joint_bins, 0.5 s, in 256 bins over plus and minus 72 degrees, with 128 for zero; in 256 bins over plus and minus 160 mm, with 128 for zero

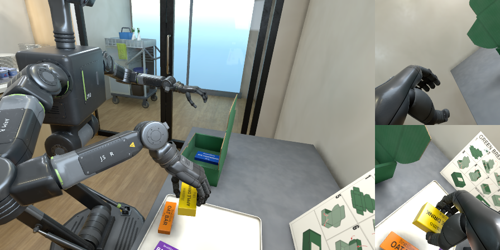R joints 38 67 -37 114 50 -70 41, 471 -343 118, 0 0 -100, 100 -2 0, 43, tips 16 17 124, 21 74 126, 4 74 125, -12 74 122, -28 73 109. L joints 6 67 -11 107 58 -15 8, 527 358 147, 59 -19 -79, -75 25 -62, 54, tips 15 -12 124, 21 -81 125, 4 -82 125, -12 -82 122, -28 -84 109. Torso joints 297. Base. Camera 450 -799 557, 1 90 -43, 100 1 5

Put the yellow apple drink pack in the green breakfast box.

132 131 124 124 153 141 88 74 127 128 128 128 128 128 128 128 128 128 128 128 128 128 128 128 128 128 128 128 128 128 145 128 128 128 128 128 128 128 128 128 128 128 128 128 128 128 128 128 128 128
